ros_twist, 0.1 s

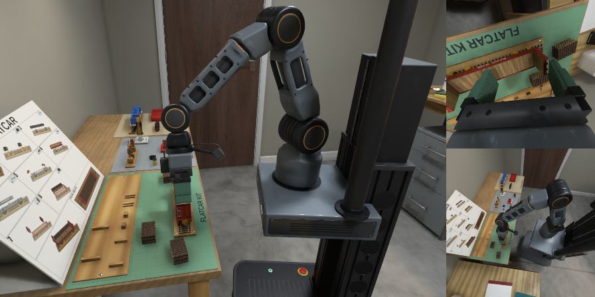R 397 219 74, -8 31 -95, -21 92 32, 90. Base. Camera 274 815 477, 3 -91 -42, -100 -4 1

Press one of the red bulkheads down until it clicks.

twist: {linear: {x: 0.005, y: -0.001, z: -0.029}, angular: {x: 0.00, y: 0.00, z: 0.00}}
gripper: {position: 0.090}
cmd_vel: {linear: {x: 0.000, y: 0.000}, angular: {z: 0.00}}
